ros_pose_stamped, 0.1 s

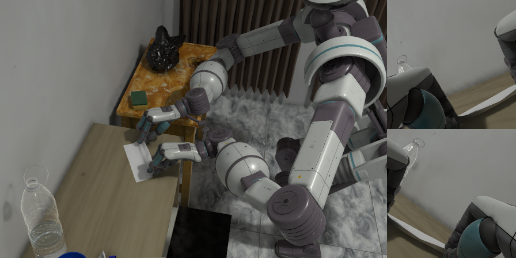R 733 231 715, 50 38 -78, 69 38 62, 0, tips 21 44 154, 26 61 154, 9 56 79. L 656 371 715, 58 22 -78, -69 -39 -62, 0, tips 21 -46 154, 25 -65 155, 9 -56 78. Camera 421 1362 1804, 8 -75 -66, -98 -16 6
right_pose: {position: {x: 0.7329, y: 0.2314, z: 0.7151}, orientation: {x: 0.466, y: 0.820, z: 0.305, w: 0.130}}
right_gripper: {position: 0.0000}
right_thumb: {thumb_x: 0.0210, thumb_y: 0.0437, thumb_z: 0.1544}
right_index: {index_x: 0.0255, index_y: 0.0613, index_z: 0.1540}
right_middle: {middle_x: 0.0086, middle_y: 0.0560, middle_z: 0.0788}
left_pose: {position: {x: 0.6556, y: 0.3709, z: 0.7152}, orientation: {x: -0.808, y: 0.489, z: -0.203, w: 0.258}}
left_gripper: {position: 0.0000}
left_thumb: {thumb_x: 0.0209, thumb_y: -0.0463, thumb_z: 0.1542}
left_index: {index_x: 0.0249, index_y: -0.0648, index_z: 0.1552}
left_middle: {middle_x: 0.0087, middle_y: -0.0559, middle_z: 0.0784}

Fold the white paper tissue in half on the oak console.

right_pose: {position: {x: 0.7313, y: 0.2303, z: 0.7129}, orientation: {x: 0.466, y: 0.821, z: 0.303, w: 0.129}}
right_thumb: {thumb_x: 0.0222, thumb_y: 0.0622, thumb_z: 0.1486}
right_index: {index_x: 0.0272, index_y: 0.0490, index_z: 0.1489}
right_middle: {middle_x: 0.0086, middle_y: 0.0561, middle_z: 0.0788}
left_pose: {position: {x: 0.6535, y: 0.3700, z: 0.7141}, orientation: {x: -0.809, y: 0.489, z: -0.202, w: 0.257}}
left_thumb: {thumb_x: 0.0221, thumb_y: -0.0624, thumb_z: 0.1493}
left_index: {index_x: 0.0271, index_y: -0.0497, index_z: 0.1498}
left_middle: {middle_x: 0.0087, middle_y: -0.0564, middle_z: 0.0788}
